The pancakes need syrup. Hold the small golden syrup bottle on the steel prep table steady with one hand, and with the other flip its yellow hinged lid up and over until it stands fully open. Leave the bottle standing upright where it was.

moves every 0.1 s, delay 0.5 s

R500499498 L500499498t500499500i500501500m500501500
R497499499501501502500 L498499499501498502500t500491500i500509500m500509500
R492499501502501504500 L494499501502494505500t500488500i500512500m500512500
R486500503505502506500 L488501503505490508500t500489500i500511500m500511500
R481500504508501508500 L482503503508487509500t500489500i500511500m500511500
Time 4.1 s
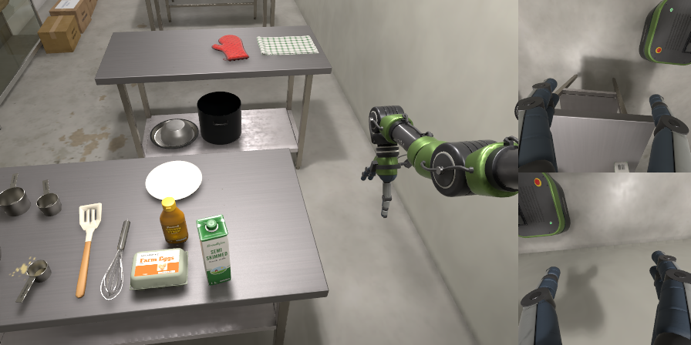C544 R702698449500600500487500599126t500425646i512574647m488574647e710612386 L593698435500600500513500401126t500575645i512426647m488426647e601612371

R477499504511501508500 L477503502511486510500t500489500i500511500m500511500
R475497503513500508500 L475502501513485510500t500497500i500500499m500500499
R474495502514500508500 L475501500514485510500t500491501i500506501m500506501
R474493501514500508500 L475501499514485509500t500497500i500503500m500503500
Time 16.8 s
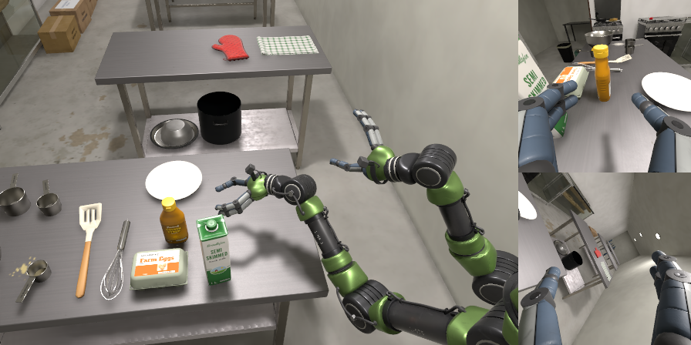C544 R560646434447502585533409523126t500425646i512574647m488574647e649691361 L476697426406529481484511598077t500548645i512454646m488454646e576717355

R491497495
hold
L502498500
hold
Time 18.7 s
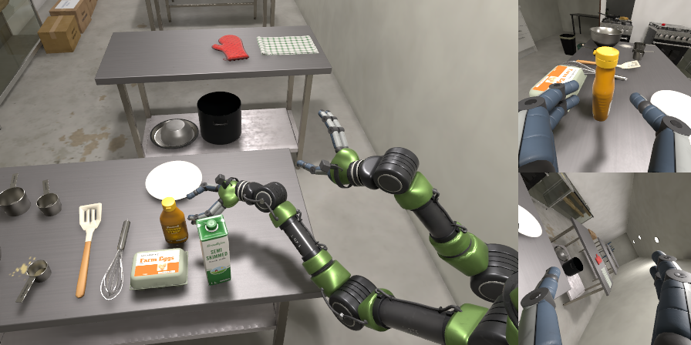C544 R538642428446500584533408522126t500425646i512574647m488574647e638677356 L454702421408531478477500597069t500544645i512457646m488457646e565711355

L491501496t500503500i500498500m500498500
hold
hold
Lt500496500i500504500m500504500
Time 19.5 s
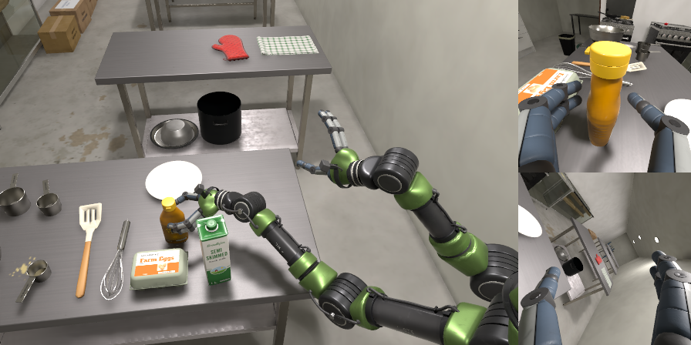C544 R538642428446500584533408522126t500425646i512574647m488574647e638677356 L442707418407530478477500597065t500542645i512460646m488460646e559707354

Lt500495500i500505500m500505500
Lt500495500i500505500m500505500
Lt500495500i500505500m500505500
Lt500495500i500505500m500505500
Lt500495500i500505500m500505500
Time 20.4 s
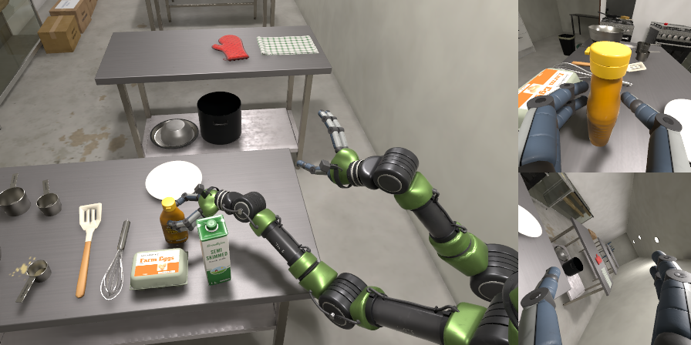C544 R538642428446500584533408522126t500425646i512574647m488574647e638677356 L442707418407530478477500597043t500531645i512471647m488470647e559707354

Lt500469487i500523492m500524492
L501495499m500524492
L501491499i500524492m500525492
L501486499t500472489
L502481499
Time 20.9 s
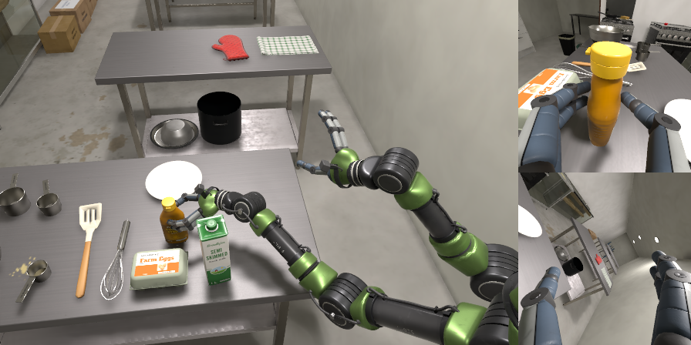C544 R538642428446500584533408522126t500425646i512574647m488574647e638677356 L442707418407530478477500597040t500529645i512474647m488471647e559707354

L502485499
L502490499
hold
R501499499
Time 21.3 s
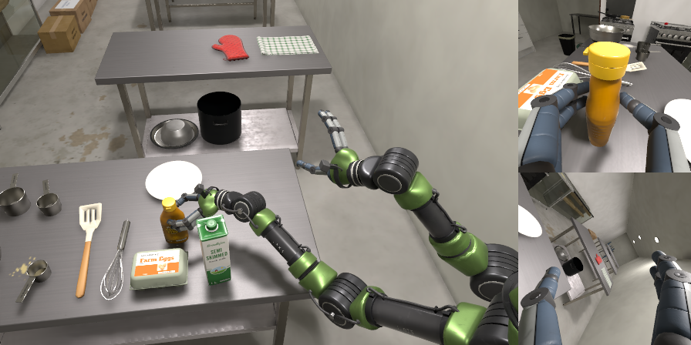C544 R538643428446500584533408522126t500425646i512574647m488574647e638677356 L442706418407531478477500597037t500527644i512474646m488471647e559707354

hold
hold
hold
L502496499
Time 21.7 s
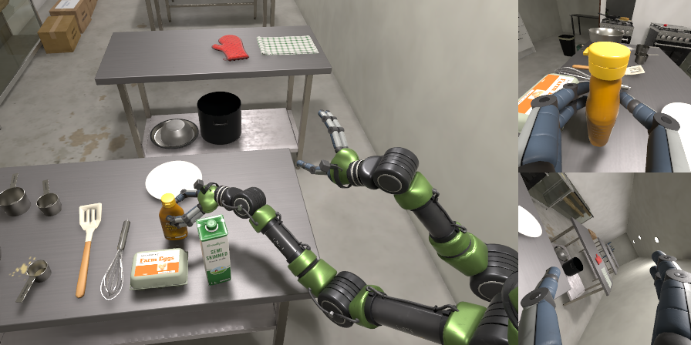C544 R538642428446500584534408522126t500425646i512574647m488574647e638677356 L442702418407531478477500597037t500527644i512474646m488471647e559707355

hold
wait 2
L515497502
L528496505
L544496508
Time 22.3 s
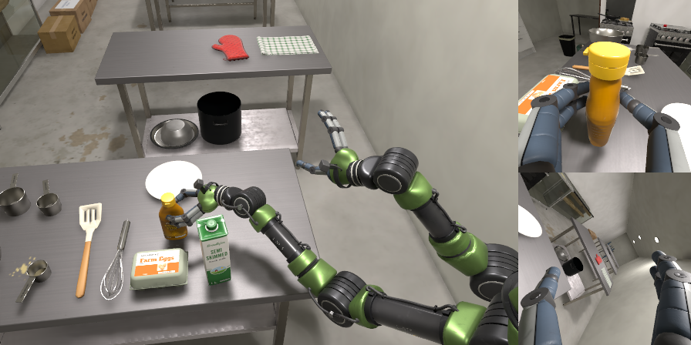C544 R538642428446500584533408522126t500425646i512574647m488574647e638677356 L442702418407530478477500597037t500527644i512474646m488471647e559706355

L553496508
L560496508
L563496507
L564496505
L564497504
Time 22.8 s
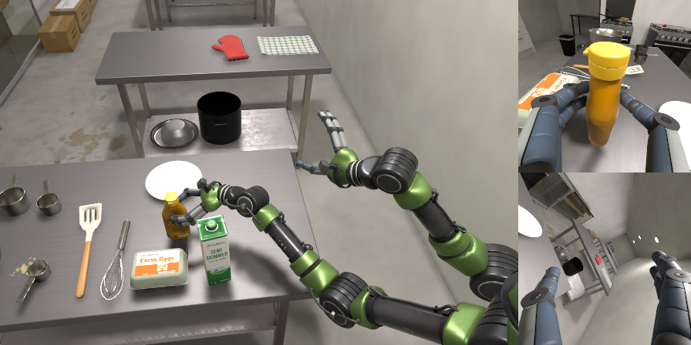C544 R538642428446500584533408522126t500425646i512574647m488574647e638677356 L448701419407530478477500597037t500527644i512474646m488471647e563710355

L564498503
L565498503
L565498503
R502500497 L565499503
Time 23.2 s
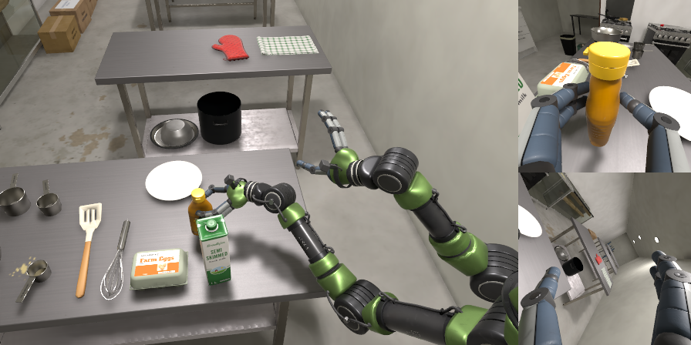C544 R538642428446500584533408522126t500425646i512574647m488574647e638677356 L469701422407530478477500597037t500527644i512474646m488471647e575718353

R501506489 L564500502
R500515480 L563501502
R499524474 L557502501
R499529473 L549504501
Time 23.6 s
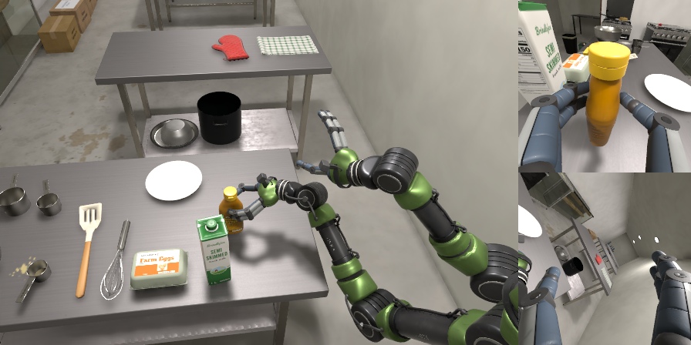C544 R538642428446500584533408522126t500425646i512574647m488574647e638677356 L491701423407530478477500597037t500527644i512474646m488471647e586723351

R499532476 L537506501
R498534479 L526509501
R498537484 L515509500
R497538488 L507510500
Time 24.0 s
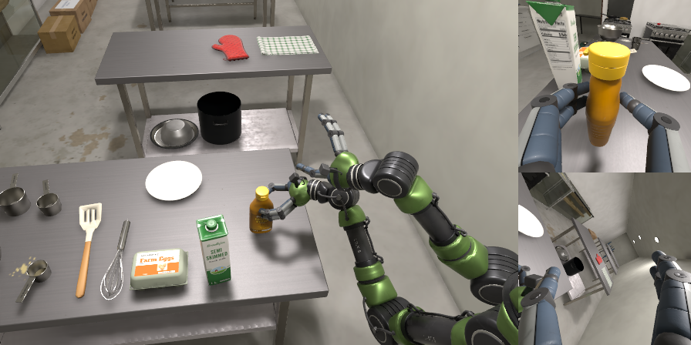C544 R538646424446500584533408522126t500425646i512574647m488574647e639681353 L513701424407530478477500597037t500527644i512474646m488471647e595727348

R496537495 L503509499
R495534500 L501509498
R494527505 L501507498
R494520507 L501508498500500499500
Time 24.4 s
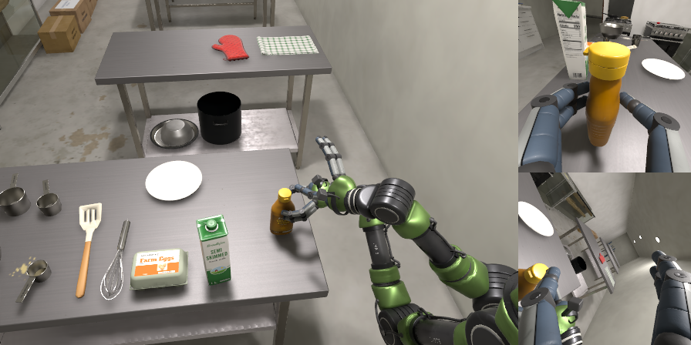C544 R537658416446500584533408522126t500425646i512574647m488574647e641690347 L526704425407530478477500597037t500527644i512474646m488471647e600729346

R496511506 L501509498
R498504503
L501508499
hold
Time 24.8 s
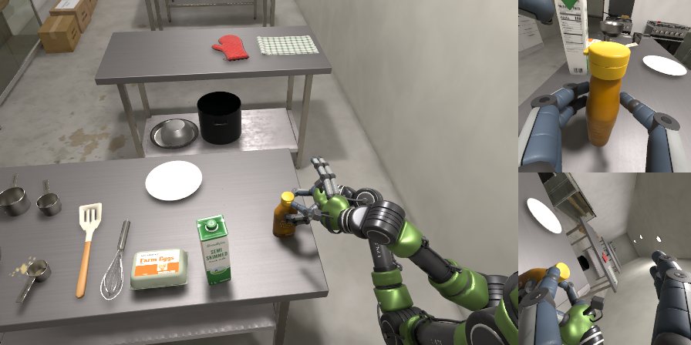C544 R535671414446500584534408522126t500425646i512574647m488574647e644694346 L526707425407530478477500597037t500527644i512474646m488471647e600729345

hold
hold
hold
R500499500
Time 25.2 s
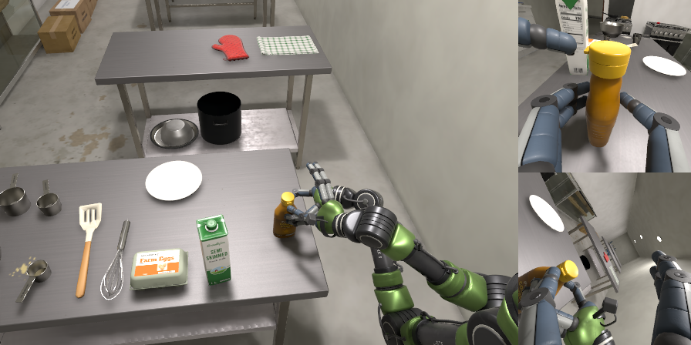C544 R534675416446500584534408522126t500425646i512574647m488574647e644694347 L527707424407530478477499597037t500527644i512474646m488471647e600729344

hold
R500499500
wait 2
R500501504 L501510498
R500502508 L501512498
R500501511 L501514498
R499500510 L500515498
R499497509
R499496508
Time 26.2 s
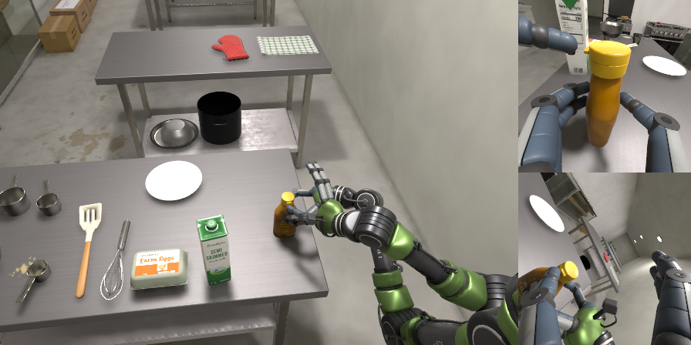C544 R533675416446500584534408522126t500425646i512574647m488574647e643693347 L527707425407530478477500597037t500527644i512474646m488471647e600729345

R499494509501500501500
R499493510t500503502
R499492509t500505502
R499491508t500508503
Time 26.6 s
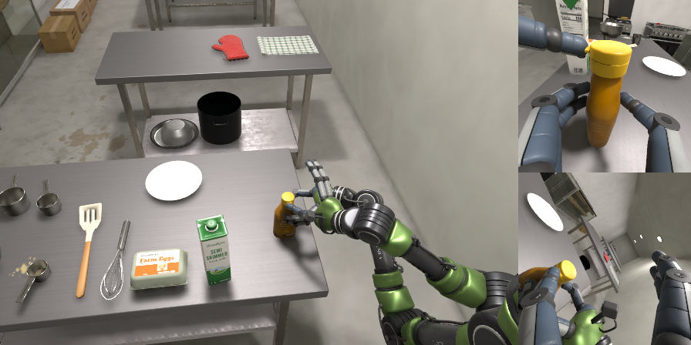C544 R533675419446500584534408522126t500424645i512574647m488574647e643692349 L527707424407529478477499597038t500528644i512474646m488472647e600729344

R499489507t500510504
R500489506t500509504
R500487505t500510505
R500485503502502501500t500513506
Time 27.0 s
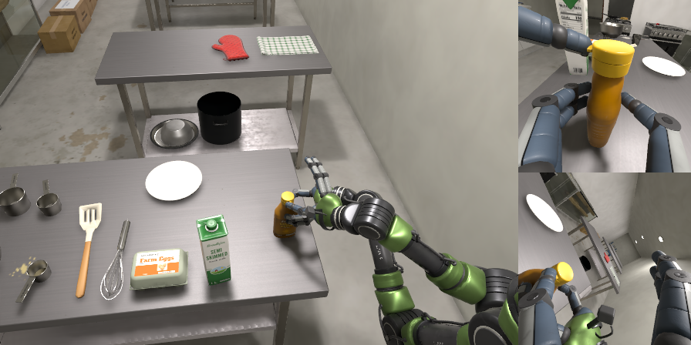C544 R533673421445501584534409523126t500419643i512574647m488574647e643690350 L527707425407529479477499597038t500529644i512475646m488473646e600729344

R500484502t500516507
R501486501t500517507
R501498499501502500500
R501503494t500499499
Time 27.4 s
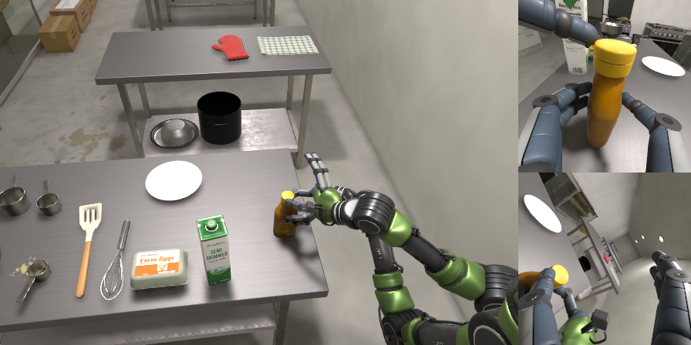C544 R533671423445501584533409523126t500418642i512574647m488574647e642689351 L527707425407529479477499597038t500529644i512476646m488473646e600729344

R500510493t500493497
R500513497500501500500t500491497
R499510507
R498505514500502500500t500497499
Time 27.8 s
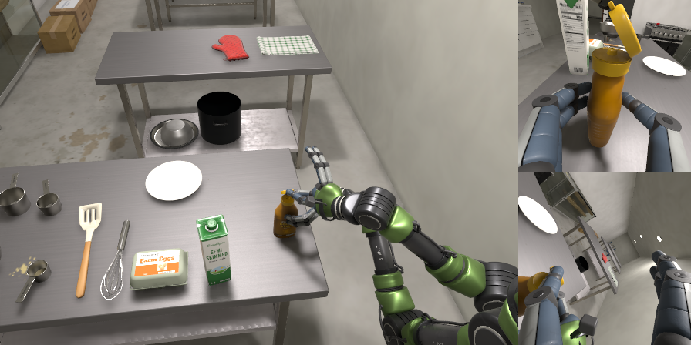C544 R533666423447500585534409522124t500433649i512574647m488574647e641687351 L527708424407529478477499597038t500529644i512475646m488473646e600730344

R498499518
R497495518500503500500
R498494516500503500500
R498495513500504500500
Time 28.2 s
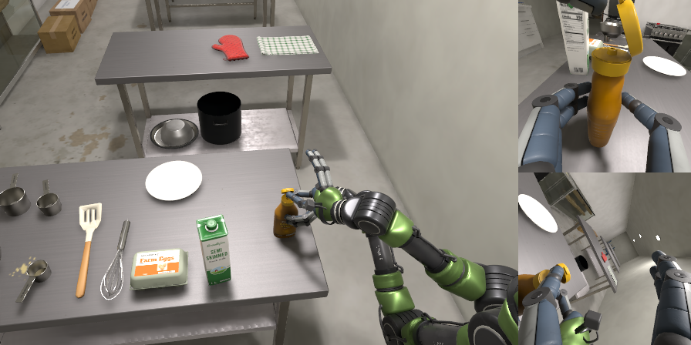C544 R533669422448500585535409521126t500427646i512574647m488574647e641688350 L527708424407529478477499597038t500529644i512475646m488473646e600730344

R499497512
R498499512500503500500
R498501513
R498504511500502500500
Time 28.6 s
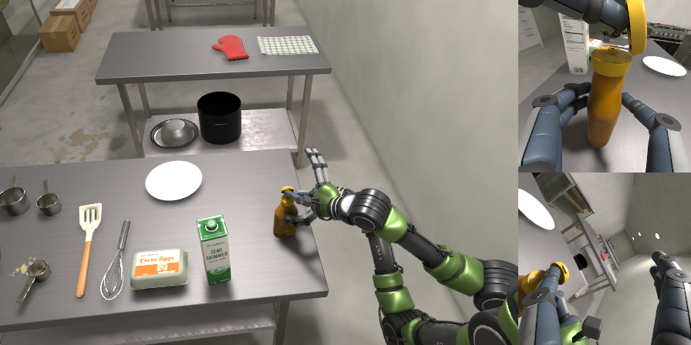C544 R532669428450500587535409520126t500425646i512574647m488574647e640684353 L527708424407529478477499597038t500529644i512475646m488473646e600730344

R499506509
R499506506
R500505504
R500502502
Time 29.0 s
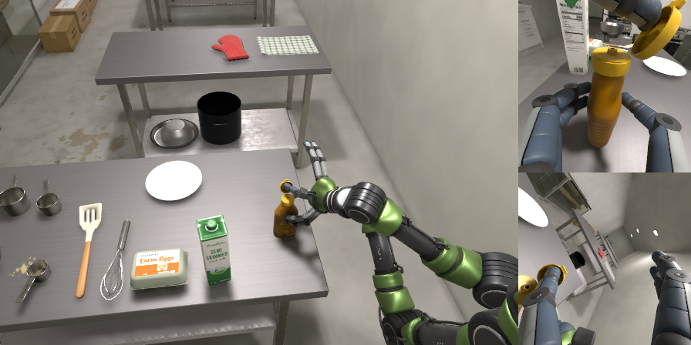C544 R532668432454500589536409518126t500425646i512574647m488574647e639679354 L527708424407529478477499597038t500529644i512475646m488473646e600730344

R500492499t500499499 L500513499
R500479496t500498499
R500464495
R499456498
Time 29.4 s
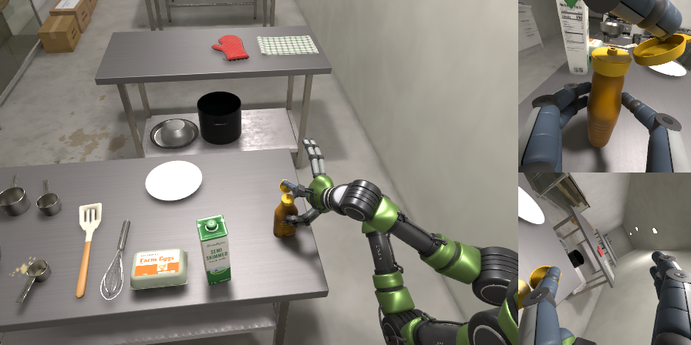C544 R531669435455499589536409518126t500426646i512574647m488574647e639678355 L527708424407529478477499597038t500529644i512475646m488473646e600730344

R499453504
R498454508t500501500
R498459510
R498466510
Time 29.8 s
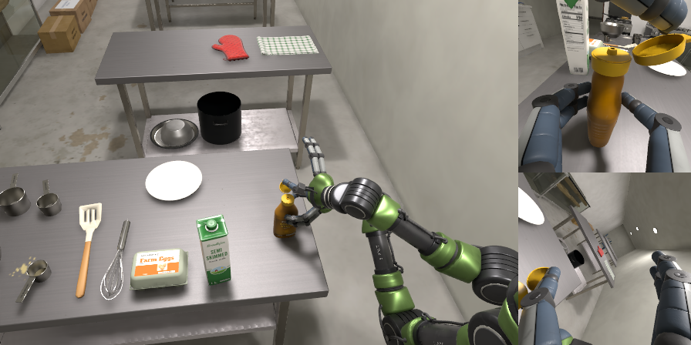C544 R531666434455500589536409518126t500425645i512574647m488574647e638676355 L527708424407529478477499597038t500529644i512475646m488473646e600730344

R499479507
hold
hold
hold
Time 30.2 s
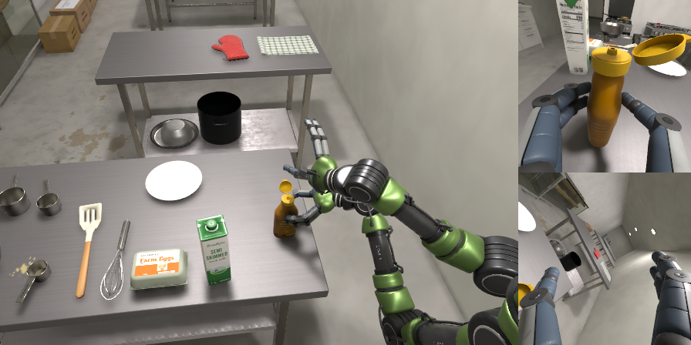C544 R531649436455499589536409518126t500425645i512574647m488574647e635665357 L527708424407529478477499597038t500529644i512475646m488473646e600730344

hold
hold
hold
R499501501
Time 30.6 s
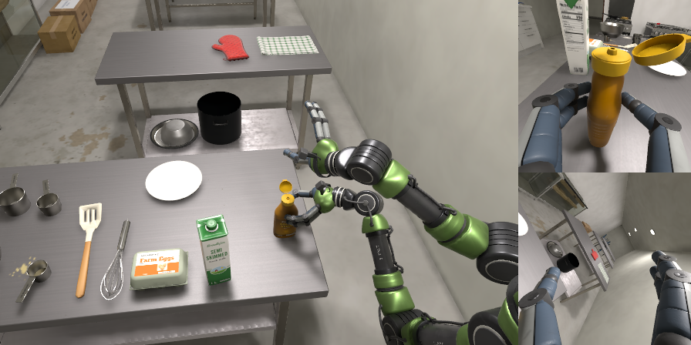C544 R530642438455500589536409518126t500425645i512574647m488574647e634660358 L527708424407529478477499597038t500529644i512475646m488473646e600730344

hold
R500501501
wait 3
L501506499
L501500499
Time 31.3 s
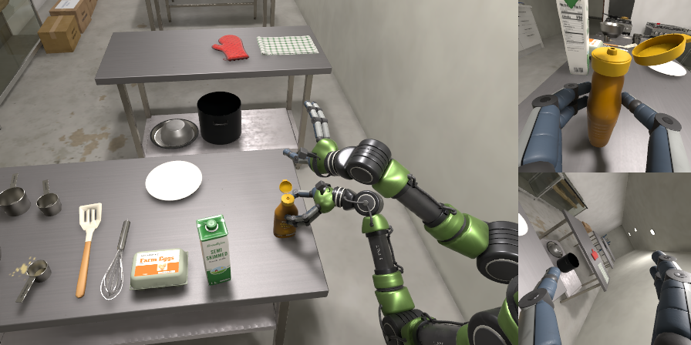C544 R530642438455500589536409518126t500425645i512574647m488574647e634659358 L527708424407529478477499597038t500529644i512475646m488473646e600730344

L501494499
L500489498
L490485498
L477482497
L461486497
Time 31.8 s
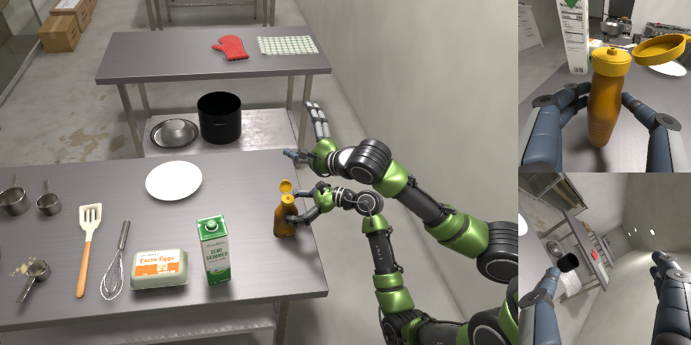C544 R530642438455500589536409518126t500425645i512574647m488574647e634660358 L527708424407530478477499597038t500529644i512475646m488473646e600729344

L450490498
R501500499 L442494498
L439496498
L438496498
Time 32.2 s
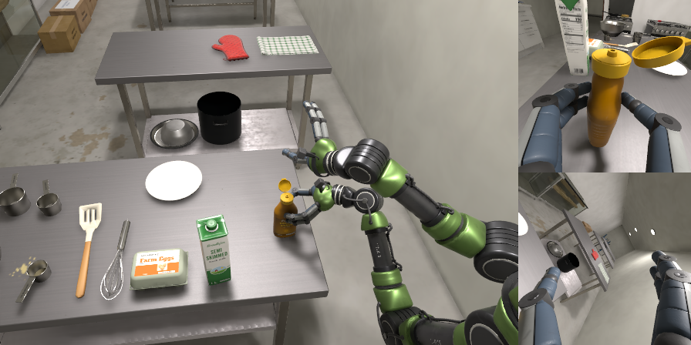C544 R530643439455500589536409518126t500425645i512574647m488574647e634660358 L525705424408531478477500597038t500529644i512475646m488473646e599728346

L438497497
L438498497
L438499496
L437499495
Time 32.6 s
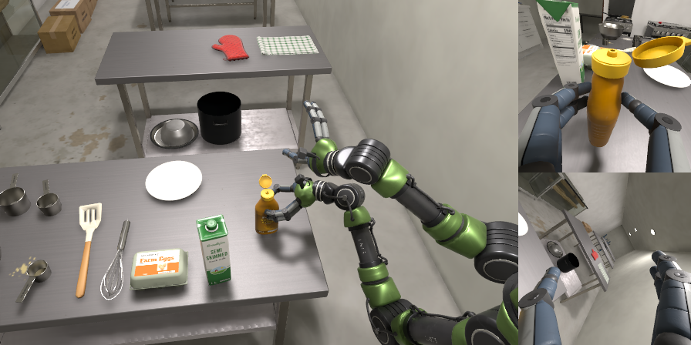C544 R530643438455500589536409518126t500425645i512574647m488574647e634660358 L506702424408531478477500597038t500529644i512475646m488473646e590725349

L437499494
L438500492
L440501491
L446503490
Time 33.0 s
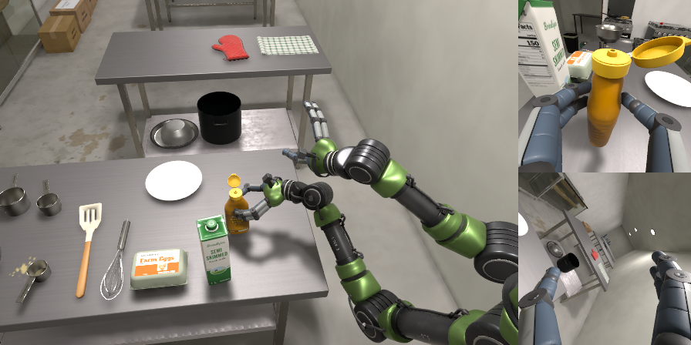C544 R530643438455500589536409518126t500425645i512574647m488574647e634660358 L484702423408531477476500597038t500529644i512475646m488473646e579720352

L454504490
L465505491
L476505492
L487505495
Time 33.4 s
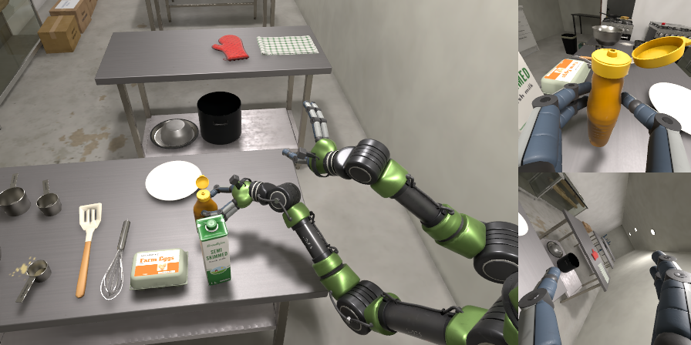C544 R530643438455500589536409518126t500425645i512574647m488574647e634660358 L461702422408531477476500597038t500529644i512475646m488473646e568713354

L496506497
L500506499
L502505499
hold
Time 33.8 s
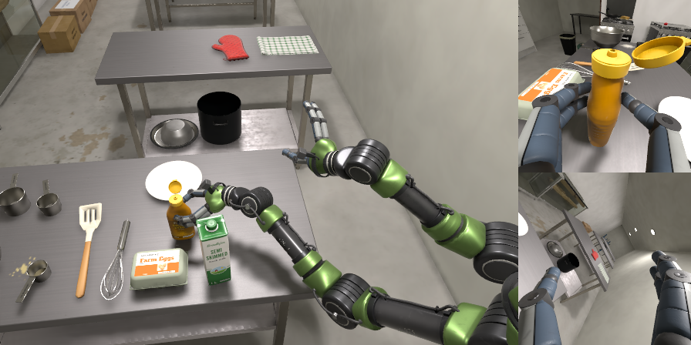C544 R530643438455500589536409518126t500425645i512574647m488574647e634660358 L445705418408531477476500597038t500529644i512475646m488473646e560708354

hold
hold
hold
L501498499
